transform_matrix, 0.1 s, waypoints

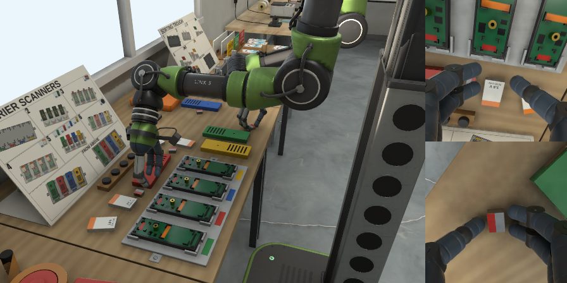R 293 -232 17, 0 0 -100, 65 76 0, 24, tips 0 -21 145, 12 21 146, -12 20 146. L 435 280 108, 0 0 -100, -9 100 0, 30, tips 0 24 145, 12 -24 147, -12 -24 146. Base. Camera 61 880 623, 28 -81 -52, -95 -33 0
right matrix: -0.760 0.650 0.002 0.293 0.650 0.760 -0.004 -0.232 -0.004 -0.002 -1.000 0.017; gripper: 0.024; thumb: 0.000 -0.021 0.145; index: 0.012 0.021 0.146; middle: -0.012 0.020 0.146
left matrix: -0.996 -0.094 -0.001 0.435 -0.094 0.996 0.001 0.280 0.001 0.002 -1.000 0.108; gripper: 0.030; thumb: 0.000 0.024 0.145; index: 0.012 -0.024 0.147; middle: -0.012 -0.024 0.146
base: 0.000 0.000 0.000

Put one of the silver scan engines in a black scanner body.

right matrix: -0.766 0.643 -0.004 0.293 0.643 0.766 0.001 -0.232 0.004 -0.002 -1.000 0.016; gripper: 0.018; thumb: 0.000 -0.017 0.145; index: 0.012 0.016 0.147; middle: -0.012 0.016 0.147
left matrix: -0.996 -0.091 0.000 0.436 -0.091 0.996 0.001 0.280 0.000 0.001 -1.000 0.108; gripper: 0.026; thumb: 0.000 0.021 0.145; index: 0.012 -0.020 0.146; middle: -0.012 -0.022 0.146
